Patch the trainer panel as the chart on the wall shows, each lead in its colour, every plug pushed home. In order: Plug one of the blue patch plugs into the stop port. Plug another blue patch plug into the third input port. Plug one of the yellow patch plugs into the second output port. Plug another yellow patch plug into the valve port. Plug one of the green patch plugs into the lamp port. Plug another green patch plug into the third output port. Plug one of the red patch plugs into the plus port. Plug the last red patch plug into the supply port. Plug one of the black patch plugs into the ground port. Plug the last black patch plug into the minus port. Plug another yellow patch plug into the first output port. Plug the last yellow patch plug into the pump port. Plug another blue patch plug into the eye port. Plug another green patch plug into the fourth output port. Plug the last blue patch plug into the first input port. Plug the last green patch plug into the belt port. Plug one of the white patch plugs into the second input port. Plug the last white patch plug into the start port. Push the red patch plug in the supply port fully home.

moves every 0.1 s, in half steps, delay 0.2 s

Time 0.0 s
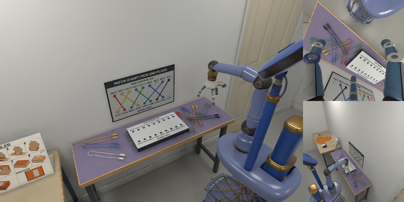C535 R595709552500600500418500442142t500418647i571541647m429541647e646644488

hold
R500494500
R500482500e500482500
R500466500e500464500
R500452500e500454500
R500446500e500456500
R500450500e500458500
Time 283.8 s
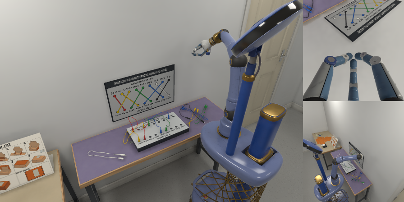C535 R574647616428562532444421525008t500488647i511506647m490506647e619624516

hold
hold
R496534491493500490500t500498500i501501500m499501500
R489572483486500480500t500493500i506503500m494504500
R485602474480502470500t500491500i508504500m492505500
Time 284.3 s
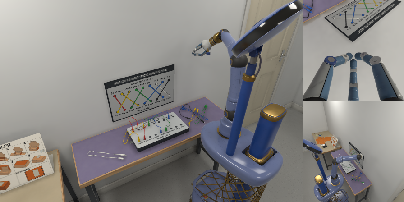C535 R575647616429562532444422526008t500488647i511506647m490506647e619624516

R483618471476502461500i507504500
R480624470472502458500
R479624471472504458500
R478624469473504455500
R477626467473504455500
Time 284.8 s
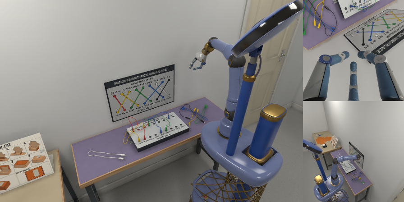C535 R571677609451586518424449540026t500479647i518510647m482510647e616624517

R476628470473504455500
R476628470472504454500
R477628467471504452500
R477630467473504451500
R477630467473504451500
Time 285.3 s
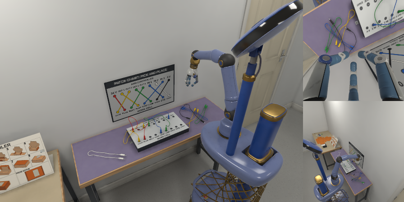C535 R566711599490599496414494550026t500479647i519511647m482511647e606628528

R479628468472504449500
R482628469472504449500
R487630470475504450500
R495630471476502452500
R500630473478502457500
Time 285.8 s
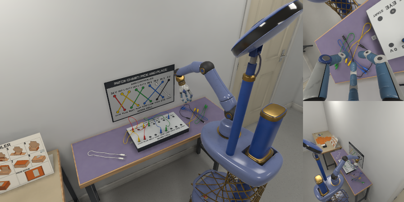C535 R562745590534589471425545548026t500479647i519511647m482511647e583647547

R505614479487502470500
R512594483494500483500
R512566487
R506542495
R504520498
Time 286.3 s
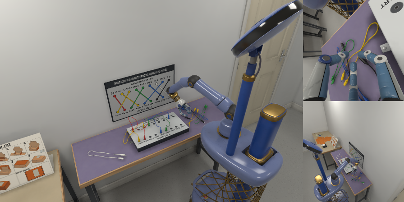C535 R564773584558571459443571541026t500479647i519511647m482511647e566678558

hold
hold
hold
hold
hold
hold
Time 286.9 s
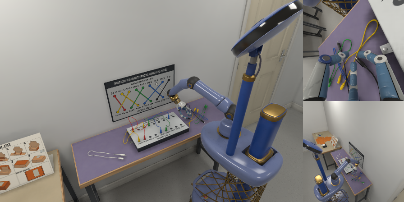C535 R565777584557571459442570541026t500479647i519511647m482511647e565681559

R498498501
hold
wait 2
R499508512
R498516523
R497526526
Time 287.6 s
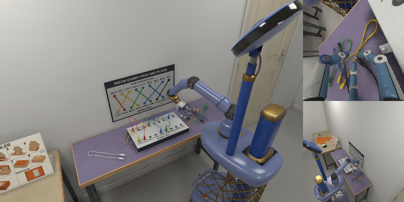C535 R564777584557571460442570541026t500479647i519511647m482511647e565681559

R498534519
R499534512500500500500
R499528507
R500516504
hold
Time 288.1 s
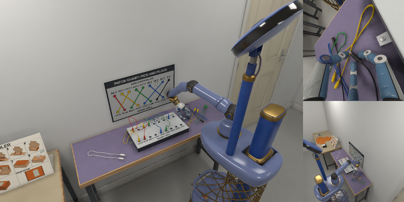C535 R564785589557571459442571541026t500479647i519511647m482511647e565690562

hold
Ri499504501m499504501
R504504498
Ri499505501m499505501
Ri499506502m499505502
Rm499506502
Rt500503500i497504501m501503501
R504504498t500505500i495500501m504500501
R503502496t500505500
R503504496t500505500i495500500m504500501
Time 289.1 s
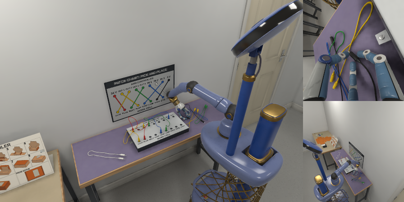C535 R563785590557571459442570541024t500479647i519508646m482508646e565692562

Rt500505500i494499500m505499500
Rt500501499i497501499m502501499
Rt500504498i494498497m506499497
Rt500504497i492497496m508498496
hold
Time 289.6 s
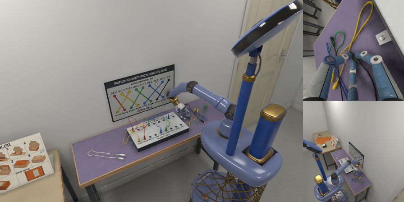C535 R564786589557571459442570541012t500487647i513506647m486506647e565692562

R501492497i493498497m507498497
R502482499
R500470500t500501500
R500460500
R500444500
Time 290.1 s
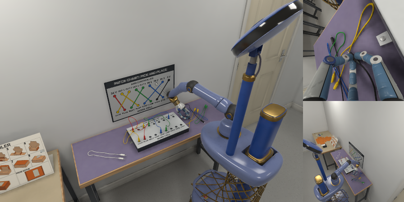C535 R564785589557571459442570541008t500490644i512504645m487505645e565690562

R500436500
R500454500
hold
hold
hold
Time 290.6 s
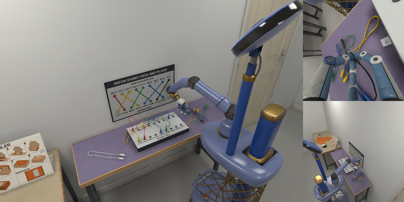C535 R564772589557571460442570541008t500491644i512504645m487505645e567681560

R519482506506496526500
R536466513513492552500
R545460513519490564500e594356473
R540470513520490566500e602378471
R536476513522488567500
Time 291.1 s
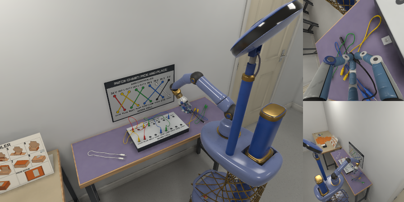C535 R567769591545582464429557542007t500491644i512504645m487505645e574668559

R536480513524488566500
R534482510526488565500
R533484508526486565500
R534484510528486564500
R532482511531488563500
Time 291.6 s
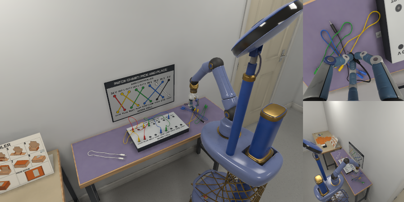C535 R575764594492599485408498539007t500491644i512504645m487505645e603643552

R531478509533490562500
R530470510531490558500
R529444512526492547500
R524420512520496535500
R515404508511498521500
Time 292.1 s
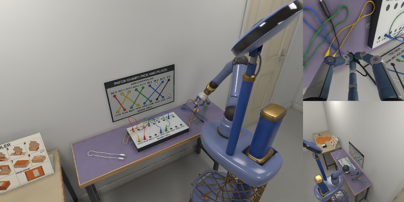C535 R581759597447585505418447522007t500491644i512504645m487505645e642642550

R508396507
R504392507
R502394504
R501394502
R499394503
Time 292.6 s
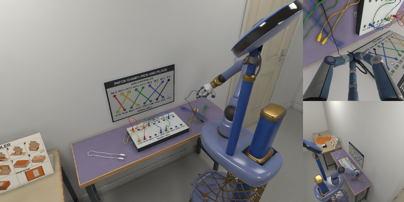C535 R586736599431572513430430513007t500491644i512504645m487505645e647634533

R499390503
R498388501
R496390502
R496400502
R500414504
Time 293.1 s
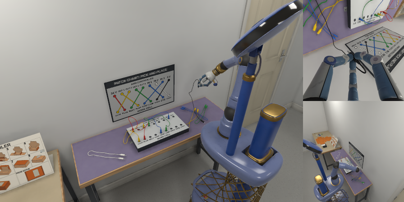C535 R587706599431572513430430513007t500491644i512504645m487505645e632625518

R500428509
R500446509
R499460507
R501462506
R501460506
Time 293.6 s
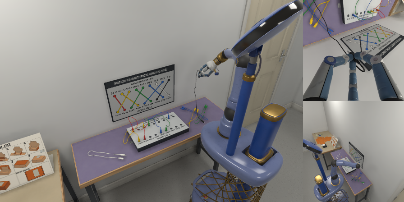C535 R586687600431571513430430513007t500491644i512504645m487505645e626623513

R501462506m507499497
R500468504
R499470503
R499470503
R501470502
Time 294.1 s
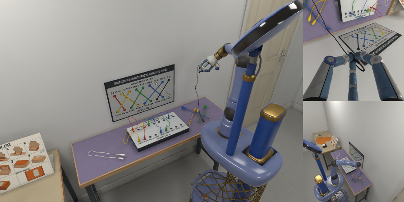C535 R586676602431571513430430513007t500491644i512504645m487505645e626623513

R501468502
R501456502
R499440498
R499420494
R499410489
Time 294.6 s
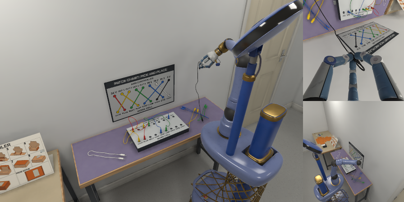C535 R587667602431571512430430513007t500491644i512504645m487505645e626623513

R498420487t500501499
R498440487
R498466492
Rt500501500
hold
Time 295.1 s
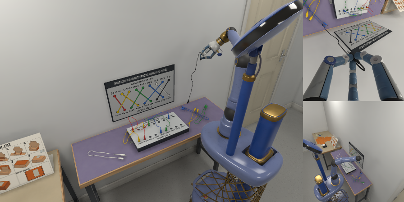C535 R586648600431571513430430513007t500491644i512504645m487505645e626623513

hold
hold
hold
Rm508499498
hold
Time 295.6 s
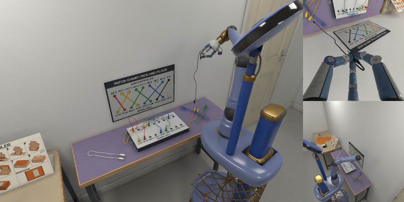C535 R586646599430571512430429513007t500491644i512504645m487505645e626623513

Ri493499497m508499497
hold
hold
hold
hold
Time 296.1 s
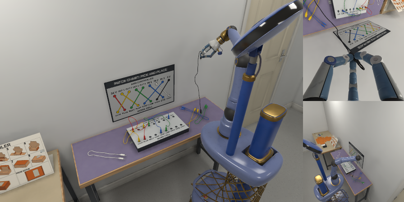C535 R586646599430571512430429513007t500491644i512504645m488505646e626623513

hold
hold
Ri493500498
hold
hold
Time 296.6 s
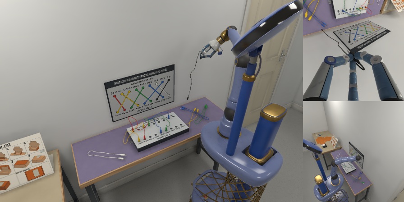C535 R586646599430571512430429513007t500491644i512504645m488505646e626623513

Ri493499497
hold
hold
hold
hold
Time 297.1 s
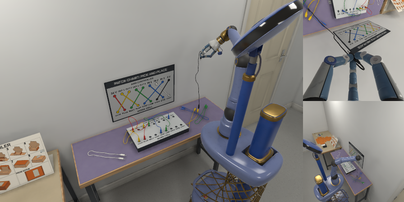C535 R586646599430571512430429513007t500491644i512505646m488505646e626623513

hold
hold
hold
Rm508499496
hold
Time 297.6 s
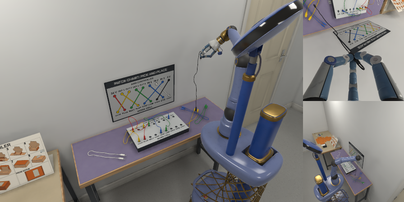C535 R586646599430571512430429513007t500491644i512505646m488505646e626623513

hold
hold
hold
hold
Ri492499497
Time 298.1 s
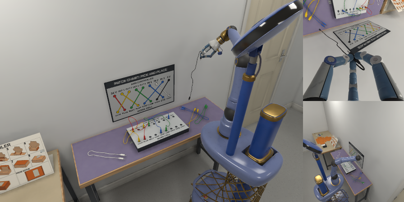C535 R586646599430571512430429513007t500491644i512505646m488505646e626623513

hold
hold
hold
hold
hold
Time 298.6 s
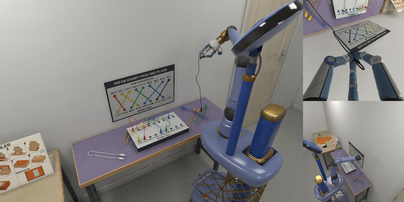C535 R586646599430571512430429513007t500491644i512505646m488505646e626623513

Rt500499500
hold
hold
Ri493498497m507498497
Rt500501500
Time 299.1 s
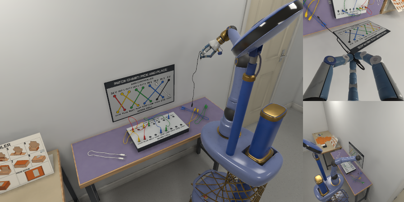C535 R586646599430571512430429513007t500491644i512505646m488505646e626623513

hold
hold
hold
hold
hold
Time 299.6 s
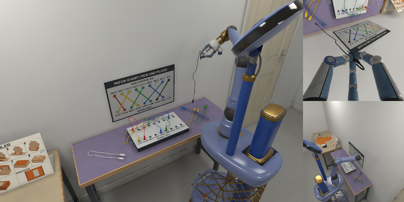C535 R586646599430571512430429513007t500491644i512504646m487505646e626623513

hold
hold
hold
hold
hold
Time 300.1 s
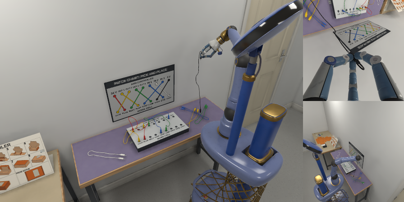C535 R586646599430571512430429513007t500491644i512504646m487505646e626623513

hold
hold
hold
hold
Ri493499497
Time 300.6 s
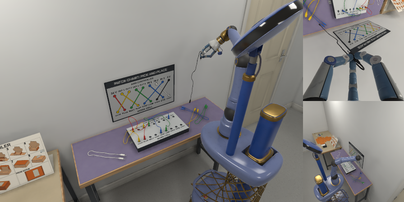C535 R586646599430571512430429513007t500491644i512504646m487505646e626623513

hold
hold
hold
hold
hold
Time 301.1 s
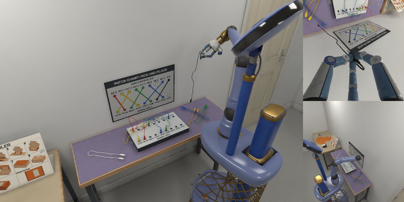C535 R586646599430571512430429513007t500491644i512504646m487505646e626623513

hold
hold
hold
hold
hold
